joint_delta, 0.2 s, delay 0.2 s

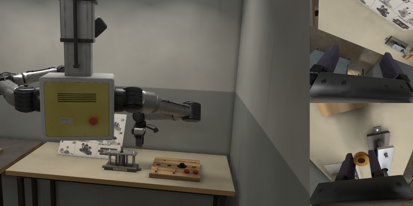R joints 57 64 -80 123 67 -81 -16, 392 -300 144, 0 0 -100, -97 26 0, 32. L joints 92 38 -81 108 95 -100 71, 489 149 384, 0 0 -100, 0 -100 0, 94. Torso joints 483. Base. Camera -1367 -161 760, 97 -12 -20, -12 -99 3

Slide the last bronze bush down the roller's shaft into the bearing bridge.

R537397497591507405672468 B500500500
